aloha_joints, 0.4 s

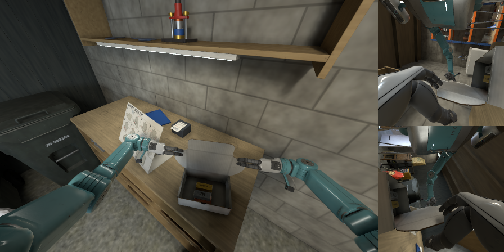R joints 45 32 -46 48 142 -81 -141, 513 -160 185, 38 76 -52, -43 65 63, 67, tips 16 6 124, 21 87 125, 4 88 125. L joints 40 21 -15 45 114 -93 -134, 514 163 183, 37 -77 -52, 44 64 -63, 71, tips 15 -4 124, 21 -90 125, 4 -90 125. Torso joints 453. Base. Head 11 37. Camera 114 17 674, 78 16 -61, 20 -98 0
[0.704, 0.374, -0.270, 0.785, 1.986, -1.618, -2.342, 0.74, 0.015, -0.004, 0.124, 0.021, -0.090, 0.125, 0.004, -0.090, 0.125, 0.794, 0.556, -0.808, 0.841, 2.482, -1.412, -2.454, 0.69, 0.016, 0.006, 0.124, 0.021, 0.087, 0.125, 0.004, 0.088, 0.125, 0.453, 0.000, 0.000, 0.000, 0.201, 0.650]

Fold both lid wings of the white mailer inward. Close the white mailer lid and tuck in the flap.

[0.578, 0.365, -0.267, 1.062, 1.949, -1.408, -2.123, 0.69, 0.015, -0.005, 0.124, 0.021, -0.088, 0.125, 0.004, -0.088, 0.125, 0.679, 0.571, -0.724, 1.096, 2.390, -1.172, -2.259, 0.69, 0.016, 0.005, 0.124, 0.021, 0.087, 0.125, 0.004, 0.087, 0.125, 0.453, 0.000, 0.000, 0.000, 0.200, 0.652]
